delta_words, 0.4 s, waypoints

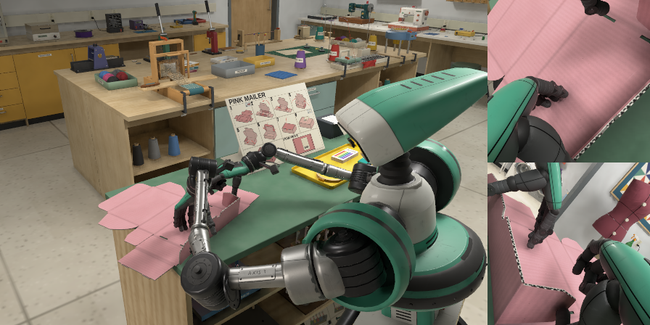R -80 685 1184, -43 89 -18, -80 -46 -37, 29, tips 16 16 107, 16 77 107, 6 44 74, -10 40 66, -22 39 59. L -123 699 1031, 21 95 -21, 66 -30 -69, 96, tips 15 14 122, 21 -107 124, 4 -111 124, -12 -108 121, -28 -106 101. Base. Camera 734, 0 43 90, 100 0 0

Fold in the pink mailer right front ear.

R left 15 down 3 near 35 ccw 17 close 1t500501500i500500500m500500500r500500500l500500500 L left 1 down 15 near 2 tipnear 2 tipright 3t500500500i500500500m500490499r500500500l500500500 B500500500
